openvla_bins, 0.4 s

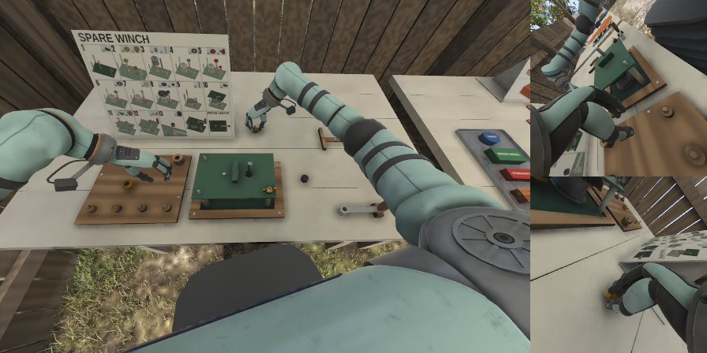R -32 -179 663, -4 50 87, -98 16 -13, 9, tips 12 27 105, 21 48 106, 6 49 105. L -283 2 465, -4 50 86, -96 23 -17, 26, tips 13 -20 105, 20 -59 106, 5 -59 106. Base. Camera 500, 4 -50 -87

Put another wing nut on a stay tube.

127 121 110 128 130 131 0 128 128 128 128 128 128 128 128 128 128 128 128 128 128 128 82 128 128 128 128 128 128 128 128 128 128 128 128
